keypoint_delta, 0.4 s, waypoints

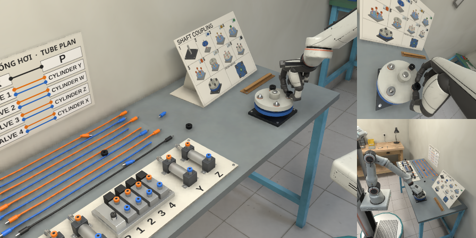R 400 801 1321, 0 100 0, -11 0 99, 15, tips 20 40 155, 30 90 156, 9 63 99, -14 59 88, -31 57 79. Base. Camera 880, -2 56 83, 100 4 0

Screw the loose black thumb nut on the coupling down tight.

R501501500498499514501499485t491511498i508489498m500500499r500500499l500500500 B500500500
